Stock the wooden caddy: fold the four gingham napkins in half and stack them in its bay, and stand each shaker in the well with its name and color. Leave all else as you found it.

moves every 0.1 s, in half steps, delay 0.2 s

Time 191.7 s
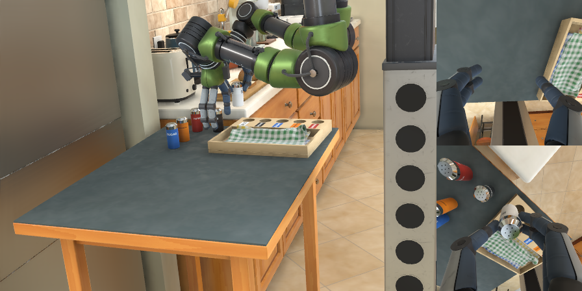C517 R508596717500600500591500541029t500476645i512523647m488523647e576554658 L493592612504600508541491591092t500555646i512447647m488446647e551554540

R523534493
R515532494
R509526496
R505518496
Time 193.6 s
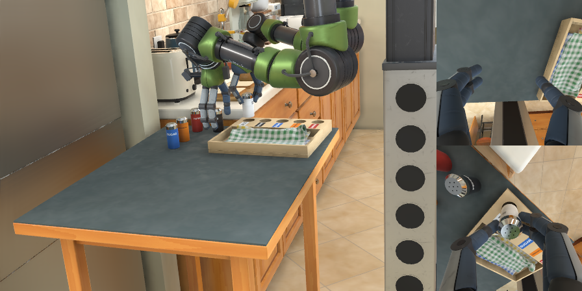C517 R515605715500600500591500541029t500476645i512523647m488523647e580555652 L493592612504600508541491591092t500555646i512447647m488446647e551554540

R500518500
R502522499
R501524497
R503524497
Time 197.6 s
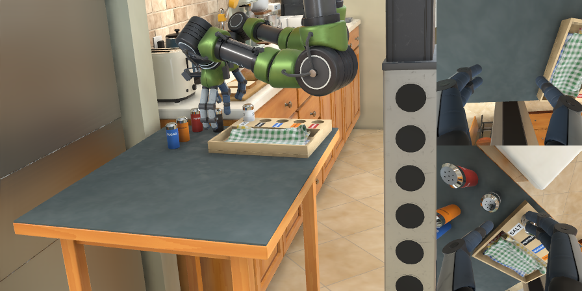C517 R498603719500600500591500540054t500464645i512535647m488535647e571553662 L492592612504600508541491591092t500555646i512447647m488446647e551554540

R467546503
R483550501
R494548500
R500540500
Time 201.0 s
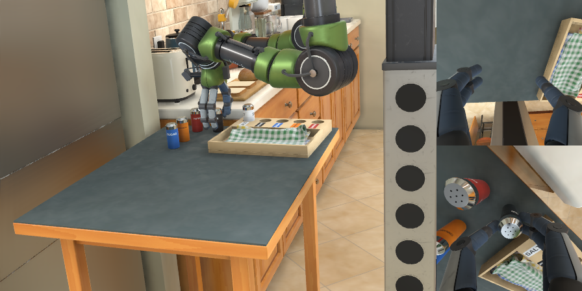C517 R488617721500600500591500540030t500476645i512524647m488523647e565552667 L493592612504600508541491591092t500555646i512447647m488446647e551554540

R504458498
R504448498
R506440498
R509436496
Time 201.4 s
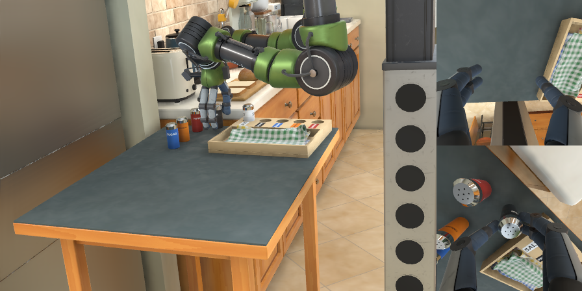C517 R489612721500600500591500541030t500476645i512524647m488523646e566552666 L493592612504600508541491591092t500555646i512447647m488446647e551554540

R520434492
R534436488
R551442483
R563450480
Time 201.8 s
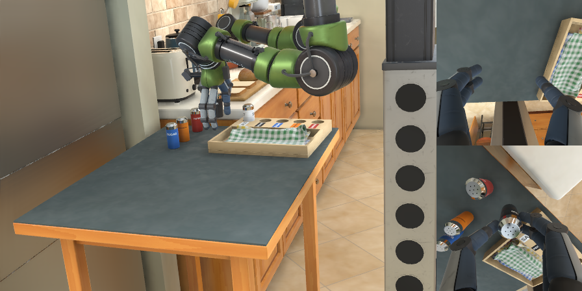C517 R490601720500600500591500540030t500476645i512524647m488523646e567552665 L492592612504600508541491591092t500555646i512447647m488446647e551554540

R569460478
R571470477
R572478476
R575484477
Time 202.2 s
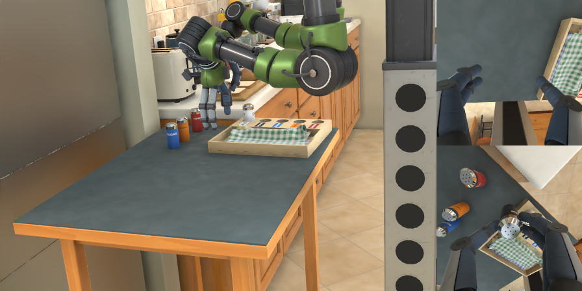C517 R500593717499600500591500540030t500476645i512524647m488523647e573554660 L493592612504600508541491591092t500555646i512447647m488446647e551554540

R577490477
R579496476
R581502475
R577510477
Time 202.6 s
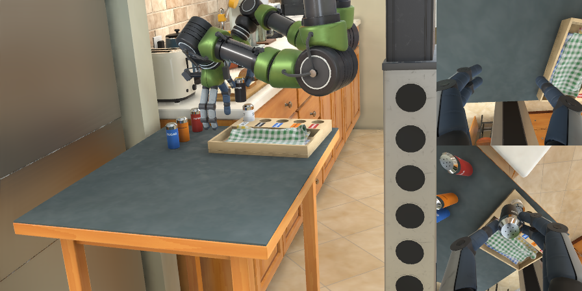C517 R511591714499600500591500540030t500476645i512524647m488523647e578555654 L493592612504600508541491591092t500555646i512447647m488446647e551554540

R565524479
R552536485
R533546491
R519552494
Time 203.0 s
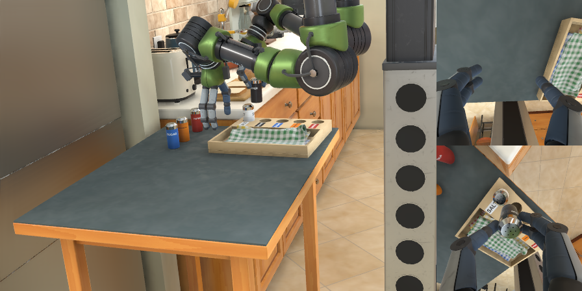C517 R525593710499600500591501540030t500476645i512524647m488523647e585554644 L493592612504600508541491591092t500555646i512447647m488446647e551554540

R511548495
R506540498
R504528498
R502516499
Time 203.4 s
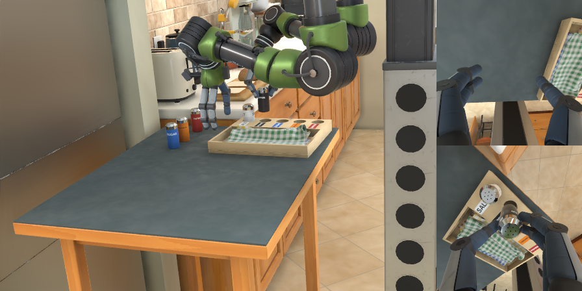C517 R528601709500600500591500540030t500476645i512524647m488523647e586554642 L492592612504600508541491591092t500555646i512447647m488446647e551554540

R501508497
hold
hold
R502498499
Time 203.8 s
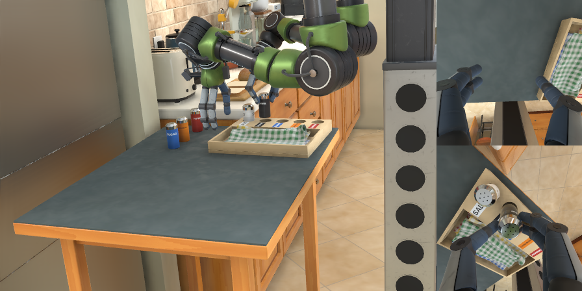C517 R528605709500600500591500541030t500476645i512524647m488523647e587554641 L492592612504600508541491591092t500555646i512447647m488446647e551554540

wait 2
R501502497503500497500
R501506497505500496500
R501514497
R501518497
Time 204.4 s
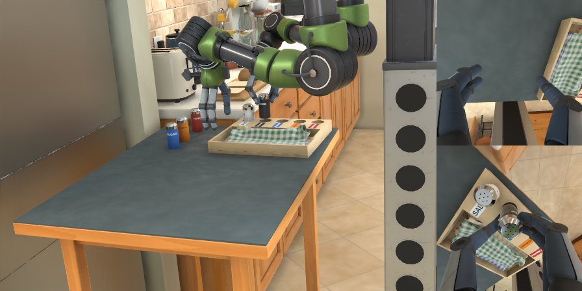C517 R528605709501600501591499541030t500476645i512524647m488523647e587554641 L493592612504600508541491591092t500555646i512447647m488446647e551554540

R501522497
R501524497
R502524499
R504524498
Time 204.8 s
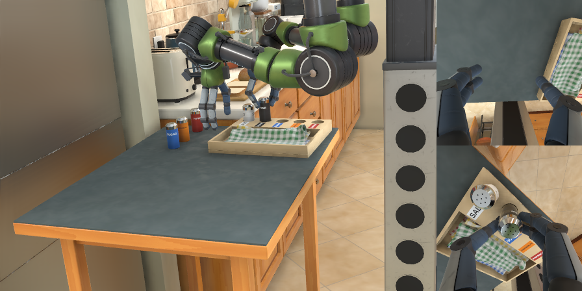C517 R528609709502600502591498540030t500476645i512524647m488523647e587554641 L493592612504600508541491591092t500555646i512447647m488446647e551554540

R502520499
R501516497
R501512497
R502508499
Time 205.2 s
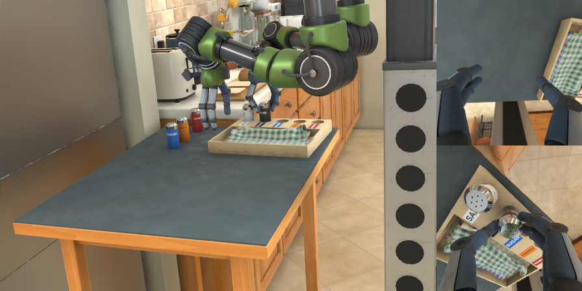C517 R528613709502600502591498540030t500476645i512524647m488523647e587554641 L492592612504600508541491591092t500555646i512447647m488446647e551554540

R502504499t500511497i500487496
hold
hold
hold
hold
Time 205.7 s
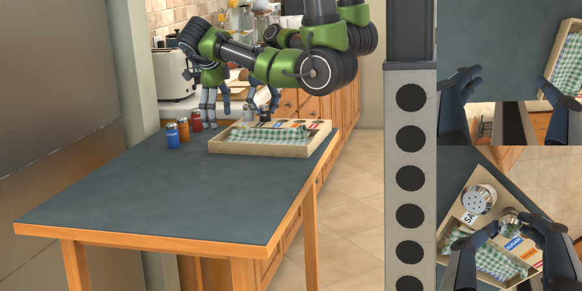C517 R528614709502600502591498540030t500476645i512524647m488523646e587554641 L493592612504600508541491591092t500555646i512447647m488446647e551554540

Rt500506498i500494498m500495498
Rt500501500i500499500m500499500
Rt500498500i500502500m500502500
Rt500497500i500503500m500503500
Rt500496500i500504500m500504500
Rt500492500i500508500m500508500
Rt500491500i500509500m500510500
Rm500508500
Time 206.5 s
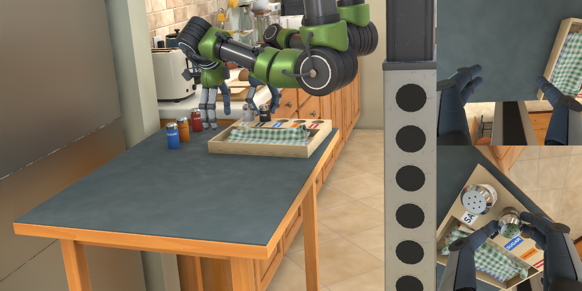C517 R528615709502600502591498540037t500472645i512527647m488526647e587554641 L493592612504600508541491591092t500555646i512447647m488446647e551554540

hold
hold
hold
hold
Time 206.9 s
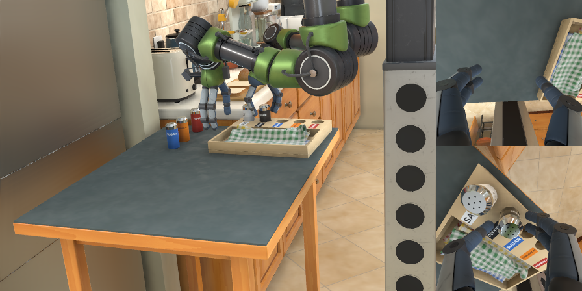C517 R528615709502600502591498540054t500464645i512535647m488535647e587554641 L493592612504600508541491591092t500555646i512447647m488446647e551554540

R502494499
R502488499
R502476499
R501466497
R501456497
R496450495
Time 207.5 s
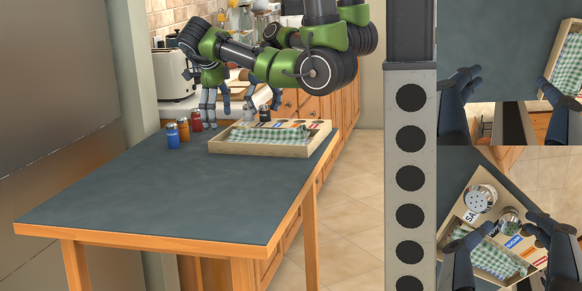C517 R528611709502600502591498540054t500464645i512535647m488535647e587554641 L493592612504600508541491591092t500555646i512447647m488446647e551554540

R478448490496500502500
R456452484495500504500
R439464478497502503500
R426476474499504503500
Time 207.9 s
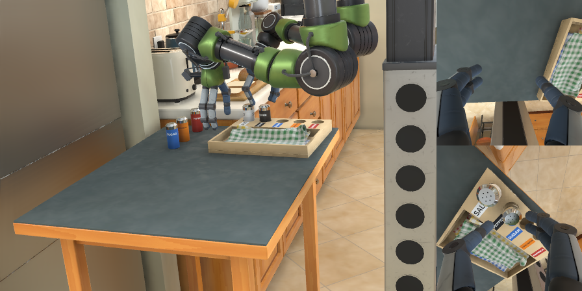C517 R525603708501600501591499540054t500464645i512535647m488535647e587554642 L493592612504600508541491591092t500555646i512447647m488446647e551554540

R420486470
R413492467498504501500
R408494467498504501500
R405494466501504502500
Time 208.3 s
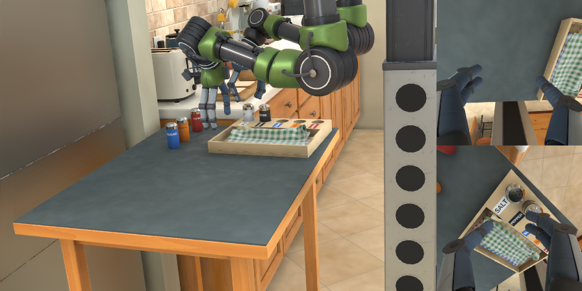C517 R512600703501600500592499539054t500464645i512535647m488535647e585555646 L492592612504600508541491591092t500555646i512447647m488446647e551554540

R405494466501504502500
R405496466501504502500
R407498465
R406500468
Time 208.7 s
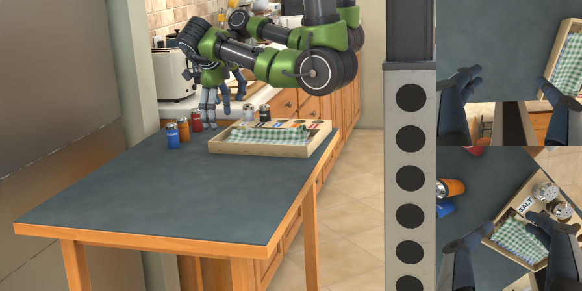C517 R497600699501600500593499537054t500464645i512535647m488535647e581555651 L492592612504600508541491591092t500555646i512447647m488446647e551554540

R405502466499502503500
R405504466499504503500
R405506466
R406508468
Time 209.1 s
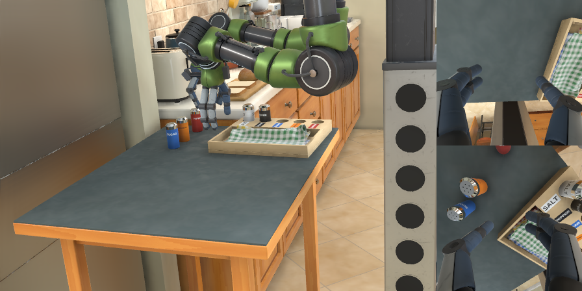C517 R481600693501600500594500535054t500464645i512535647m488535647e573554655 L493592612504600508541491591092t500555646i512447647m488446647e551554540

R409510469500502500500
R412514470500504500500
R416526470
R426538473
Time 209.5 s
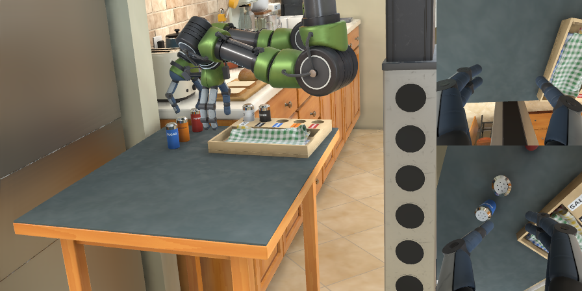C517 R465602688501600500594500534054t500464645i512535647m488535647e562552659 L492592612504600508541491591092t500555646i512447647m488446647e551554540

R448548480
R471550488
R490548496
R499542498
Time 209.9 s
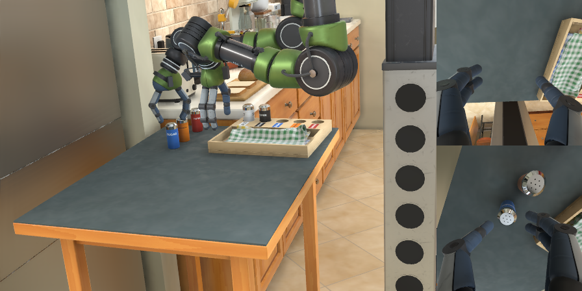C517 R453610684501600500595499533054t500464645i512535647m488535647e551549661 L492592612504600508541491591092t500555646i512447647m488446647e551554540

R502532499
R502522499
hold
R502504499
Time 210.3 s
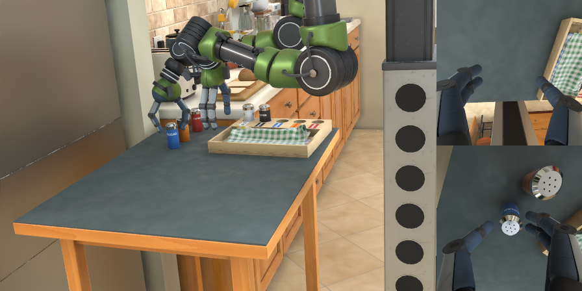C517 R453616684501600500595500533054t500464645i512535647m488535647e550548661 L493592612504600508541491591092t500555646i512447647m488446647e551554540

hold
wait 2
Rt500504500i500495499m500496500
Rt500505500m500495500
Ri500495500
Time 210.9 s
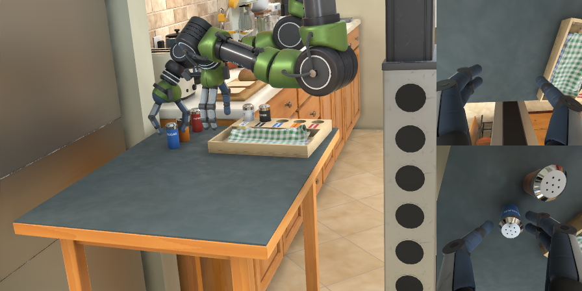C517 R453617684500600500595500533054t500464645i512535647m488535647e550548661 L493592612504600508541491591092t500555646i512447647m488446647e551554540

Rt500504500i500495500m500495500
Rt500504500i500496500m500495500
Rt500504500i500495500m500495500
Rt500504500i500495500m500495500
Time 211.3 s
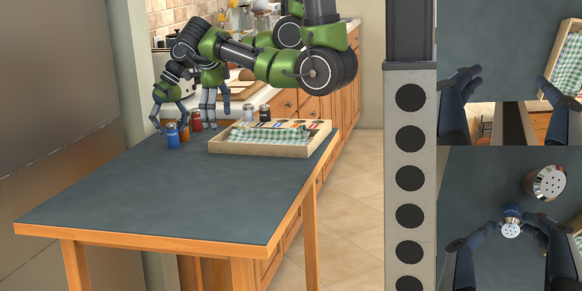C517 R453617684500600500595500533043t500469645i512529647m488529647e550548661 L492592612504600508541491591092t500555646i512447647m488446647e551554540

Rt500504500i500495500m500495500
Rt500504500i500495500m500495500
Rt500504500i500499500m500495500
Rt500499500m500499500
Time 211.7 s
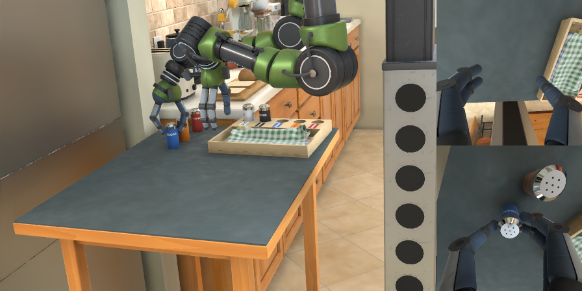C517 R453617684500600500595500533033t500474645i512524647m488523647e550548661 L493592612504600508541491591092t500555646i512447647m488446647e551554540

Rt500505499i500496499m500497499
Rt500509497i500492498m500493498
hold
Rt500509497i500492498m500493498
hold
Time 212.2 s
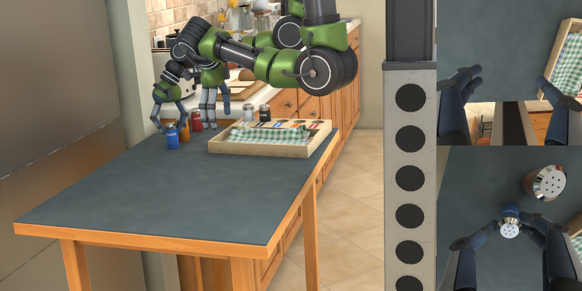C517 R453617684500600500595500533031t500475645i512524647m488522647e550548661 L492592612504600508541491591092t500555646i512447647m488446647e551554540

Rt500508498
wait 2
R502494499
R502488499
R502478499
